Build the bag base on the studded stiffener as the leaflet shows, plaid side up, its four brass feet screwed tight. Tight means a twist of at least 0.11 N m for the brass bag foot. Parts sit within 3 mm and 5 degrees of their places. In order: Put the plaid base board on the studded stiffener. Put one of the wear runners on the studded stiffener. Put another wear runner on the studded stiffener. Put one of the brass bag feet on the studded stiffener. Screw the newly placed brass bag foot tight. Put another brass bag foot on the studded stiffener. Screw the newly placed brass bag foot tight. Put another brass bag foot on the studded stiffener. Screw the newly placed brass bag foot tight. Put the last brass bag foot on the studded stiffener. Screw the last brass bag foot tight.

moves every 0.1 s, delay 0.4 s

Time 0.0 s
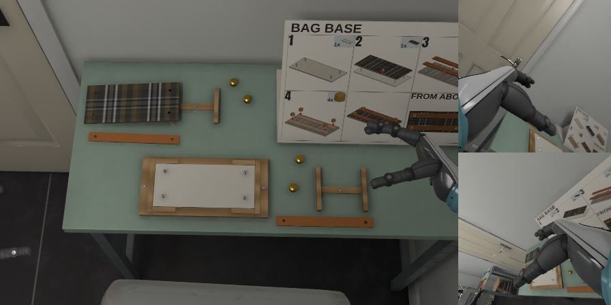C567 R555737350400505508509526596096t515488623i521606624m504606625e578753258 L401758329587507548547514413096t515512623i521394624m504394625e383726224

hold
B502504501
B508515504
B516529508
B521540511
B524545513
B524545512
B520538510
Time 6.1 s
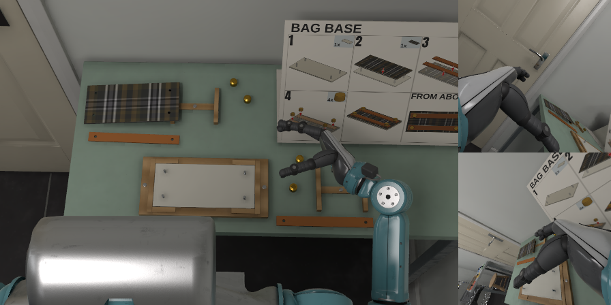C567 R521778371400505502504526597096t515488623i521606624m504606625e562790276 L371799343585509553551515415096t515531611i521377613m504376614e349756244

L539501536500502514500t500496502
L538500535500502516500t500496502m500502500
L536499534499502517500t500495501i500508502m500505501
L534499533499502517500t500501500i500501500m500501500
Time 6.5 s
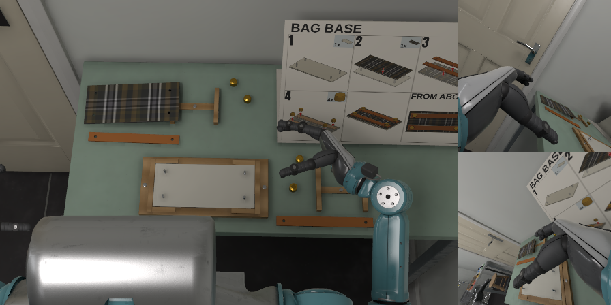C567 R521778371400505502504526597096t515488623i521606624m504606625e562790276 L386801357585520549545521413096t515521618i521389621m504387623e349763250

L530498532500501517500t500495501i500503500m500501500
L526498531500500518500t500486504i500506502m500503501
L523498530499500519500t500478504i499512503m500506501
L520498529499500518500t500482504m500506501
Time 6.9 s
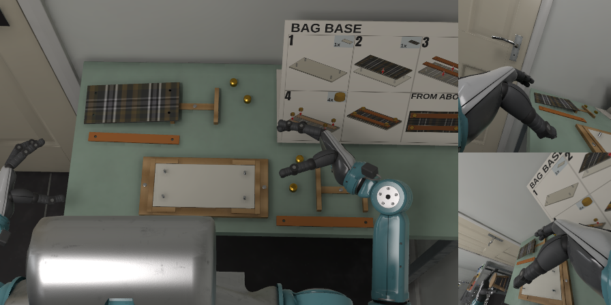C567 R521778371400505502504526597096t515488623i521606624m504606625e562790276 L403802372580538547537531412096t515515621i521395624m504392624e351772261

L517499529498500518500t500512497i500491497m500495499
L514500530497499518500
L512500530496499518500i501489497m500494499e504498545
L511501530495499517500e507497545
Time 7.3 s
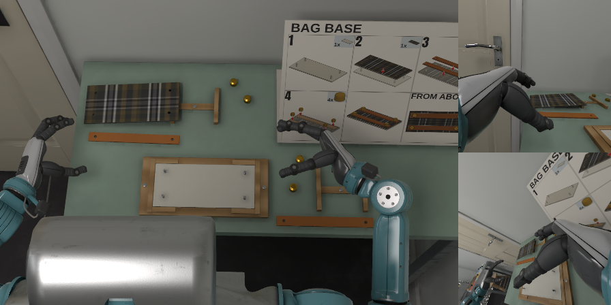C567 R521778371400505502504526597096t515488623i521606624m504606625e562790276 L414802385567558546527539412085t515500624i521403626m504396624e353778276

L510502530494499517500e511497545
L511503530493499517500e516497544
L512504530492499516500e521496544
L513505529490499515500e524495543
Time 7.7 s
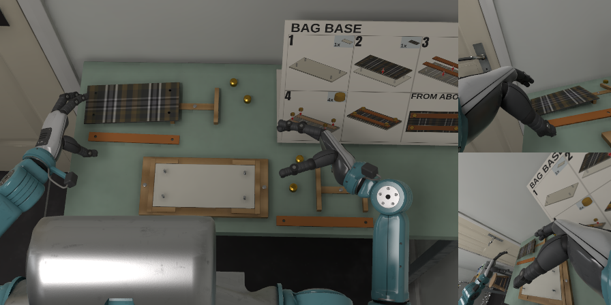C567 R521778371400505502504526597096t515488623i521606624m504606625e562790276 L419803397549576543517540410096t515514621i521392622m504390624e355779294

L515507526488499513500e527493542
L518508523486500511500
L521508519485502509500
L523508514486503508500
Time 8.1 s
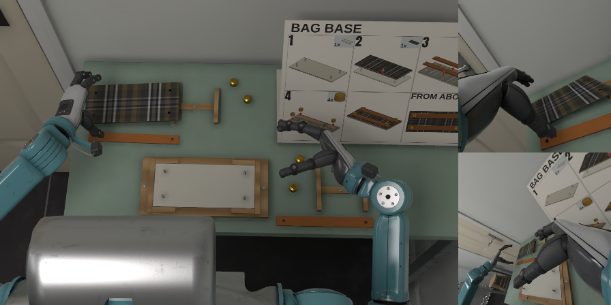C567 R521778371400505502504526597096t515488623i521606624m504606625e562790276 L423805410528590535509534406096t515516621i521391622m504390624e362778313

L521508509488503506500
L516506505491502503500
L511504503494501502500
L507503502496501501500
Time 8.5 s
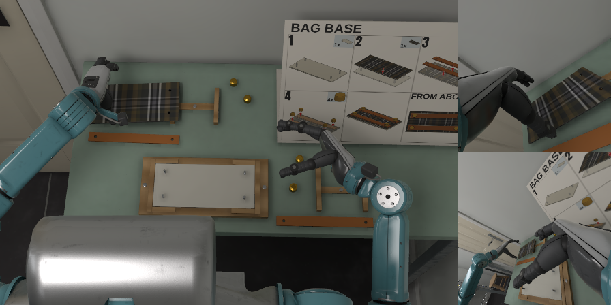C567 R521778371400505502504526597096t515488623i521606624m504606625e562790276 L431809418513598515503514401096t515516621i521391622m504390624e375774331

L504502501498500501500
L501501501499500501500
hold
L501500500
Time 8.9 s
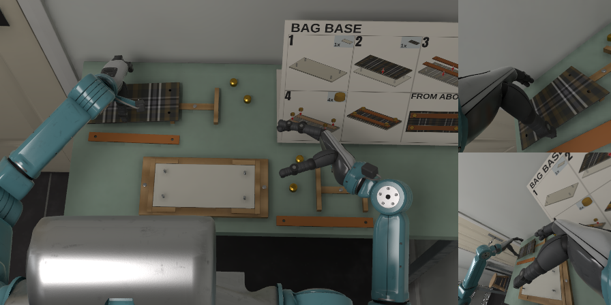C567 R521778371400505502504526597096t515488623i521606624m504606625e562790276 L437812420508600502500502400096t515516621i521391622m504390624e385771339

hold
hold
hold
L502508499499500500500
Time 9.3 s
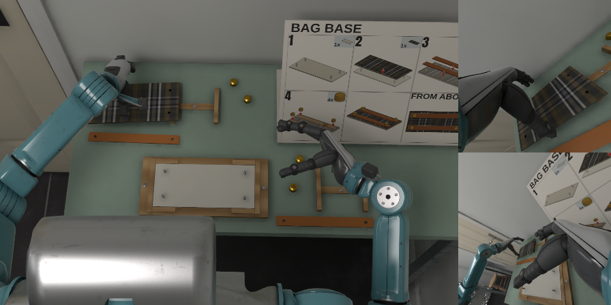C567 R521778371400505502504526597096t515488623i521606624m504606625e562790276 L438812420507600500500500400096t515516621i521391622m504390624e386770340

L503516499499501500500
L503519499499501500500
L502517499
L500514499
L500511498
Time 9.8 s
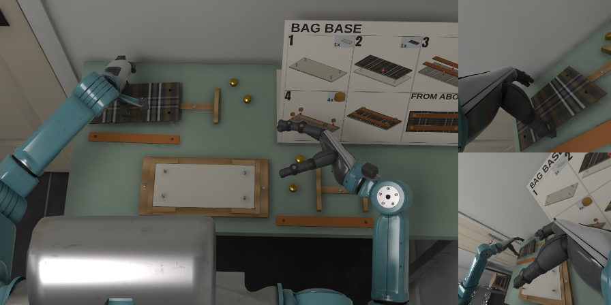C567 R521778371400505502504526597096t515488623i521606624m504606625e562790276 L438813420507600500500500400096t515516621i521391622m504390624e387770340

L500506497
L501503497
L500502498
hold
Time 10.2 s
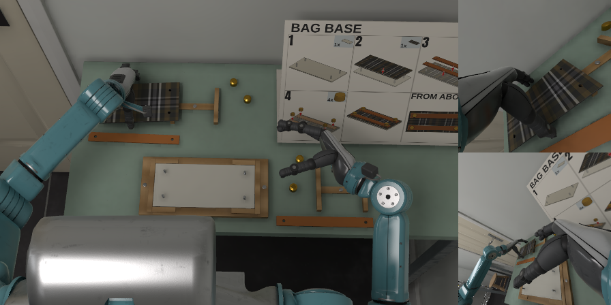C567 R521778371400505502504526597096t515488623i521606624m504606625e562790276 L439820420507600499499499400096t515516621i521391622m504390624e389772339

Lm501502501
hold
Lt504495502m500503501
Lt502491503m500503501
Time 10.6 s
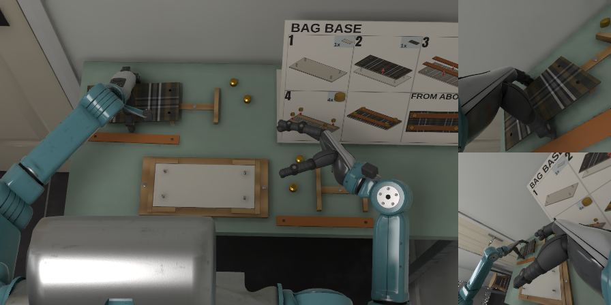C567 R521778371400505502504526597096t515488623i521606624m504606625e562790276 L439822419507600500499500400096t515516621i521391622m504389623e388773338

Lt499491503
Lt497490503
Lt498490502
Lt499491502
Lt499490502
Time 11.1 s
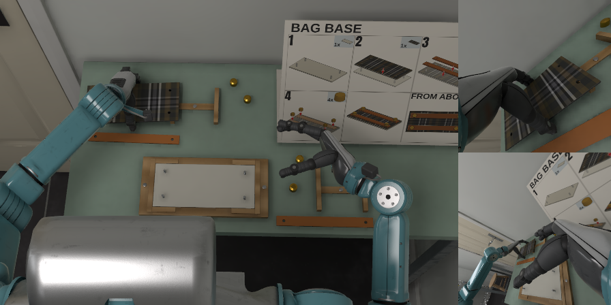C567 R521778371400505502504526597096t515488623i521606624m504606625e562790276 L439822419507600500499500400096t517510623i521391622m504389623e388773338

Lt499490502
hold
Lt499490501
hold
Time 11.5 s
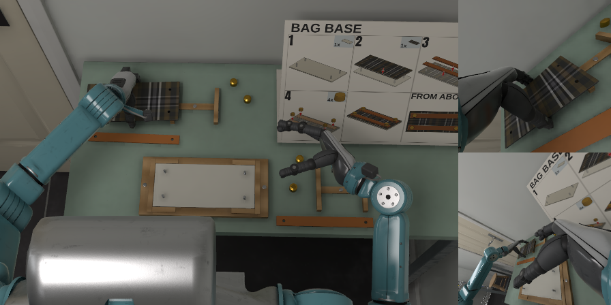C567 R521778371400505502504526597096t515488623i521606624m504606625e562790276 L439822419507600500499500400096t515502625i521390622m504389623e388773338

Lt500491501i500503501
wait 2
L500500500
L500497500
L500491500
L500484500501500499500t501492501
L501473499503500499500
L503466495505500498500e488494501
